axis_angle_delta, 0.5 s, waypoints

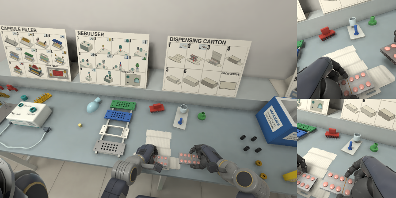R 335 -153 878, 0 49 -87, 100 0 0, 26, tips 15 19 124, 16 75 125, 6 45 63, -10 43 56, -22 41 51. L 332 4 819, 0 -40 -92, -100 1 0, 26, tips 15 -19 124, 15 -75 125, 6 -45 63, -10 -43 56, -22 -42 51. Base. Camera 108 9 1512, 65 8 -76, 13 -99 0

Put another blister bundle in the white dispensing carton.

right position: 0.0 0.0 0.0; rotation: 0.99 -0.09 0.06 0.1; gripper: 1.1; thumb: 0.1 1.5 -0.3; index: 0.1 -1.5 -0.3; middle: 0.0 0.0 0.0; ring: 0.0 0.0 0.0; little: 0.1 0.0 0.0
left position: 0.0 0.1 0.0; rotation: -0.74 0.06 0.67 0.1; gripper: 3.5; thumb: 0.0 0.9 0.0; index: 0.0 -0.9 0.0; middle: 0.0 0.0 0.2; ring: 0.0 0.1 0.2; little: 0.1 0.1 0.1
base: 0.0 0.0 0.0
